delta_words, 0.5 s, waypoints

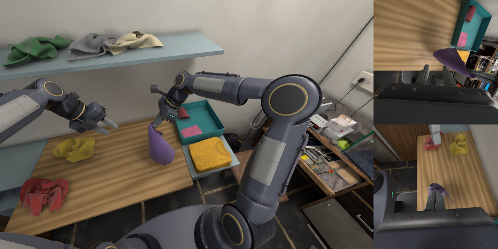R -135 429 401, -61 77 -17, -28 -1 96, 2. L -311 420 364, 36 91 22, 82 -42 38, 35. Base. Camera 1571, 0 73 68, 100 0 0

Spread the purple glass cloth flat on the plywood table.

R left 3 up 23 near 3 tipaway 2 tipright 9 close 2 L left 30 down 5 near 13 tipnear 5 ccw 9 tipright 10 open 3
